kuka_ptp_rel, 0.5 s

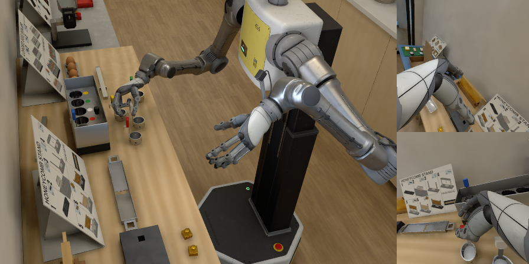R joints 2 23 -23 120 25 -52 61, 558 -121 150, 14 75 -64, 98 -18 0, 31, tips 15 27 134, 26 74 135, 7 74 135, -11 43 71. L joints -26 67 60 136 -117 77 -76, 427 478 495, 74 -36 -56, -41 -91 5, 104, tips 9 10 133, 25 -112 135, 6 -113 135, -11 -113 131. Torso joints 850. Base. Camera 770 1286 1267, -26 -71 -65, -95 30 6

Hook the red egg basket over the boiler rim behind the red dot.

R: PTP_REL {A1 -1.28, A2 -0.63, A3 -0.67, A4 -3.53, A5 0.14, A6 4.10, A7 -2.28}
R: GRIP(17.1)
R: SET_thumb({thumb_x 1.6, thumb_y 5.8, thumb_z 0.0})
R: SET_index({index_x 0.0, index_y -7.4, index_z 0.3})
R: SET_middle({middle_x 0.0, middle_y -8.6, middle_z 0.1})
